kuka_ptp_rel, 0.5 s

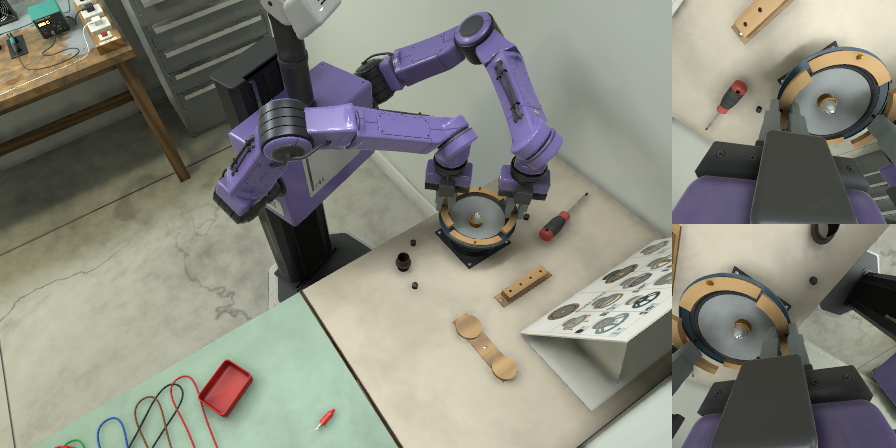R joints 151 -6 49 91 2 -77 139, 418 61 123, 1 0 -100, -89 -46 -1, 15. L joints 126 27 60 82 -26 -101 14, 553 134 125, 0 0 -100, -89 -46 0, 15. Torso joints 609. Base. Camera 743 -567 1000, -45 39 -80, 75 65 -10

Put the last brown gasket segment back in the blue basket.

R: PTP_REL {A1 -0.12, A2 -0.17, A3 -0.01, A4 -0.21, A5 0.03, A6 -0.01, A7 0.00}
R: GRIP(11.5)
L: PTP_REL {A1 -0.13, A2 -0.01, A3 -0.07, A4 -0.04, A5 -0.03, A6 0.04, A7 -0.20}
L: GRIP(11.4)
